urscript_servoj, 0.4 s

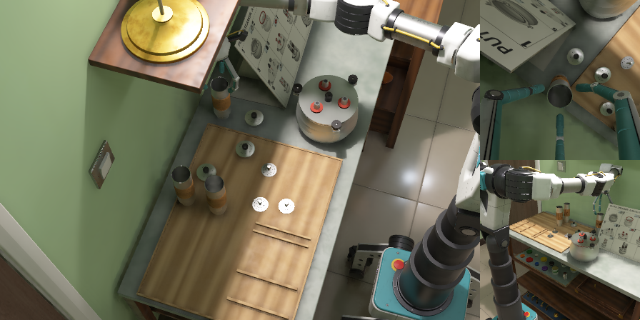R joints 81 23 -70 35 -109 92 95, 732 -221 173, 0 0 -100, -11 99 0, 68, tips 0 -40 200, 35 20 200, -35 20 199. Torso joints 443. Base. Camera 292 788 1747, 17 -44 -88, -96 -29 -4
servoj([1.4114, 0.3932, -1.2161, 0.6188, -1.8963, 1.6089, 1.6510])
rq_move(156)
set_thumb([0.000, -0.040, 0.200])
set_index([0.035, 0.020, 0.200])
set_middle([-0.035, 0.020, 0.199])
set_torso([0.443])
set_base([0.000, 0.000, 0.0000])

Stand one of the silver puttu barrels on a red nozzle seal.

servoj([1.3829, 0.3848, -1.2196, 0.5980, -1.8997, 1.5731, 1.6478])
rq_move(166)
set_thumb([0.000, -0.035, 0.199])
set_index([0.030, 0.017, 0.200])
set_middle([-0.030, 0.018, 0.199])
set_base([0.000, 0.000, 0.0001])
